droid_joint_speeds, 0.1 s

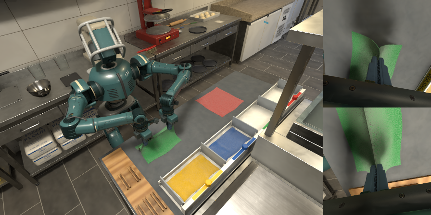R joints 99 28 -99 98 -83 84 159, 455 -87 84, 0 -1 -100, 100 0 0, 2. L joints 94 28 -93 96 -86 89 157, 464 87 84, -1 0 -100, 100 -1 -1, 2. Torso joints 355. Base. Camera 1037 -361 876, -62 44 -65, 64 76 -9

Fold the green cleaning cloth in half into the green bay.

[0.13, -0.01, 0.10, -0.05, 0.14, 0.15, -0.04, 0.96, 0.13, -0.02, 0.09, -0.07, 0.13, 0.15, -0.04, 0.95, 0.000, 0.000, 0.000, 0.00]
